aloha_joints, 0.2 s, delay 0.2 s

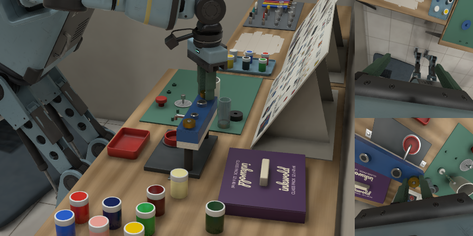R joints 138 51 -117 79 -76 81 163, 580 -397 133, 1 0 -100, -66 75 0, 26. L joints 152 54 -82 119 126 -109 73, 353 238 356, 0 0 -100, 0 -100 0, 110. Torso joints 388. Camera 849 -1649 703, -23 86 -45, 96 26 1
[2.656, 0.940, -1.429, 2.081, 2.208, -1.907, 1.279, 1.00, 2.402, 0.892, -2.044, 1.378, -1.324, 1.407, 2.840, 0.24, 0.388]

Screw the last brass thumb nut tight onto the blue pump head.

[2.662, 0.938, -1.426, 2.077, 2.212, -1.912, 1.280, 1.00, 2.391, 0.901, -2.012, 1.381, -1.338, 1.423, 2.165, 0.37, 0.386]
